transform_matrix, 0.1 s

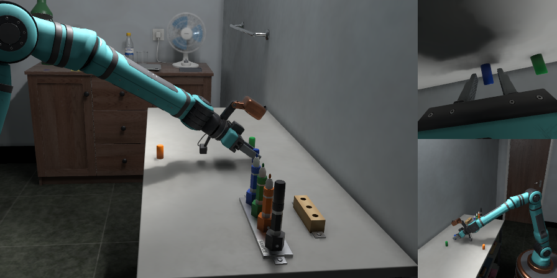R 892 205 28, 80 -14 -58, 18 98 0, 44. Camera 379 -904 478, 30 90 -32, 95 -30 3
matrix: -0.574 0.177 0.799 0.892 0.105 0.984 -0.143 0.205 -0.812 0.002 -0.584 0.028; gripper: 0.044

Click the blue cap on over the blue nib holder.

matrix: -0.575 0.177 0.799 0.897 0.104 0.984 -0.143 0.204 -0.811 0.001 -0.585 0.025
